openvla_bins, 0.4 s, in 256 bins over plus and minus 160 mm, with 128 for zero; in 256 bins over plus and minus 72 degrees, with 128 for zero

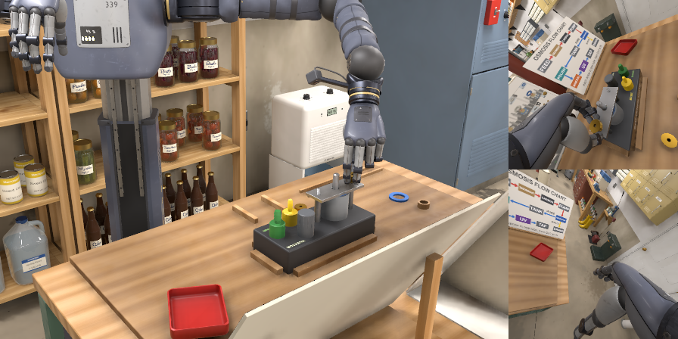R -340 -192 996, 0 92 40, 4 40 -92, 96, tips 15 -12 123, 21 106 124, 4 106 125, -13 107 122, -28 104 102. L 192 8 1152, 0 92 40, 14 -39 91, 21, tips 15 -28 124, 24 -64 125, 6 -64 125, -10 -40 66, -22 -39 60. Base. Camera 1445, 0 -92 -40

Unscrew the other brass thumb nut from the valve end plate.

128 128 128 128 128 128 255 128 128 128 128 128 128 128 128 128 128 128 128 128 128 128 128 128 129 128 90 112 12 129 118 125 127 131 126 128 133 126 128 128 126 129 128 126 128 128 128
